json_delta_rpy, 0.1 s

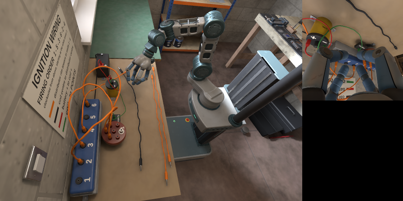R 560 -94 1040, 45 38 -81, -1 91 42, 34, tips 0 -27 157, 27 0 157, 0 26 157, -26 0 158. Base. Camera 638 479 1715, -20 -53 -83, -98 15 14

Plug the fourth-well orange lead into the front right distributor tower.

{"arm": {"position": {"x": -7.1, "y": -24.6, "z": -4.6}, "rotation": {"roll": -1.8, "pitch": 2.7, "yaw": -0.1}}}
